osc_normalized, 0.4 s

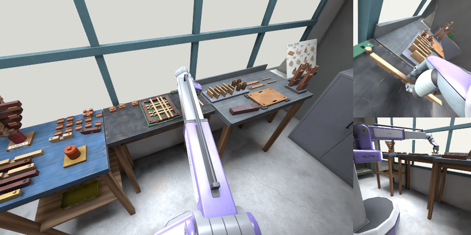R 793 -346 874, 0 0 -100, -3 -100 0, 7, tips 15 36 121, 23 57 122, 6 58 123, -8 28 67, -16 30 58. Base. Camera 32 136 1487, 67 -30 -68, -41 -91 0

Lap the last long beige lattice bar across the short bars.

[0.021, 0.604, 0.030, -0.008, -0.014, 0.014, 1.00, 0.000, 0.000, 0.000, 0.000, 0.000, 0.000, 0.000, 0.000, 0.000, 0.001, -0.001, -0.010, 0.000, 0.000, 0.000, 0.000, 0.000, 0.000]
